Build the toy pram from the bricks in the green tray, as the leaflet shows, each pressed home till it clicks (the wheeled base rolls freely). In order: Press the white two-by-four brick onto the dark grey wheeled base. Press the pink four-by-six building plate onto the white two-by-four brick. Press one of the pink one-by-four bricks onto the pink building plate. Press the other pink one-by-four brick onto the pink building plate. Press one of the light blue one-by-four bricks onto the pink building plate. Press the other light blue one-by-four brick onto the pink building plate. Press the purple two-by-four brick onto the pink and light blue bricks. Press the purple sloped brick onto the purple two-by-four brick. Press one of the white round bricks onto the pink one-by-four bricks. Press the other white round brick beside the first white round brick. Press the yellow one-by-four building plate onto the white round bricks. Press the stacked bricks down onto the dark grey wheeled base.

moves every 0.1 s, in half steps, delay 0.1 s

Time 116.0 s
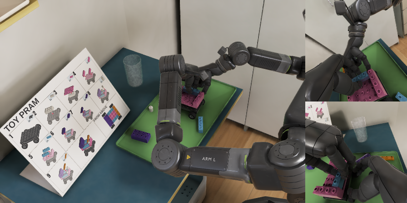C546 R520747496459564435421511560043t515518625i524577625m506576626r490540566l479539559e634741514 L517736490503600501454502411010t515466624i524441626m507440625r490457556l478458551e497713397

hold
Rt490500498 L501502498
hold
Rt491500498
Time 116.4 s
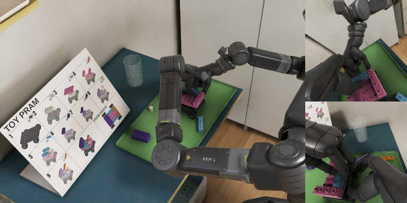C546 R520747496459564435421511560043t515518625i524577625m506576625r490540566l479539559e634741514 L517736490503600501454502411010t515466624i524441626m507440625r490457556l478458551e497713397

Rt491500499
L501502498
Rt491500500 L501504498498500499500t505471488i498516494m498515493
L501508498t506464483i497519492m498518491
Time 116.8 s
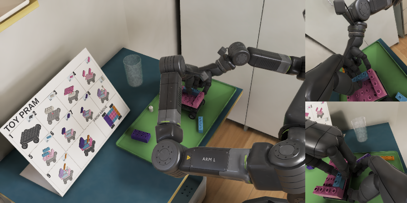C546 R520748496459564435421511560044t515517624i524577625m506576625r490540566l479539559e634742514 L517736490503600502454503411010t515466624i524441626m507440625r490457556l478458551e497714397

L501512498497500501500t506464482
L501518498495500503500m501517491
Rt492500499 L499520497m503516492
hold
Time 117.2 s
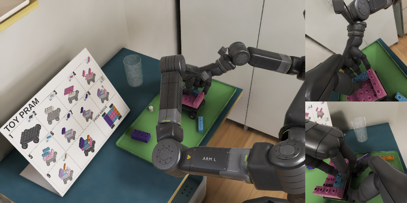C546 R520747496459564435421510560045t515517624i524577625m506576625r490540566l479539559e634741514 L517737490502600500454501411009t515466624i525442625m503441625r490457556l478458551e498713397

L499512497m500517491
Rt492503499 L499508497
Rt493503500 L499504497501500498500
Rt494502500 L499502496503500499500
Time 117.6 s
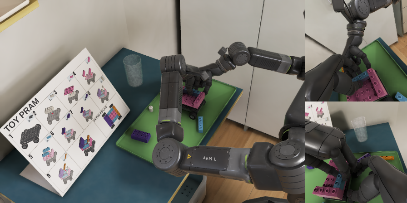C546 R520748496459564435421511560047t515515624i524577625m506576625r490540566l479539559e634741514 L517737491502600499454500411009t517466624i526442625m509441625r490457556l478458551e498713398

Rt498505500i500498500m500498500 L501500496503500499500
Rt500510499i500496500m500496500r500500497l500500498 L501500496
Rt500511498i500495499m500496499
Rt499510499i499496500r500500497l501500497
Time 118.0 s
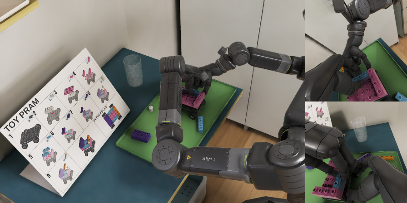C546 R520748496459564435421511560045t516515625i524576626m506575625r490540565l479539559e634741514 L517737491503600501454502411009t517466624i526442626m509441625r490457556l478458551e498714397

Rt499498500i499501500m500502500r500500499l501500500
Rt499493501i499505501m500504501r500500502l500500502
Rl500500502
Ri499505500r500500502l500500502
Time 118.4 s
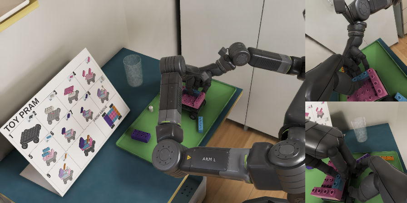C546 R520748496459564435421509560038t515521624i524573625m506574625r490540563l479539557e634742514 L517737490503600501454502411009t517466625i526442626m509441625r490457556l478458551e498714397

Ri499505500r500500501
Rt500496500i499505500r500500501
Rt500495500i499505500
Rt499494501i499505501
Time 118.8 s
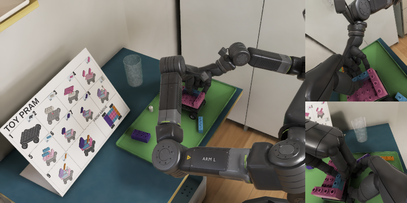C546 R520748496459564435420509560040t515520624i524575625m506576625r490540566l479539559e634742514 L517737490503600501454502411009t517466624i526442626m509441625r490457556l478458551e498714397

Rt499494501i499505501 Lt503465483
Ri498506501 Lt501482494i497509497m497508496
Rt498494501 Lt500501500i500499500m500500501
Rt498494500 Lm501499500
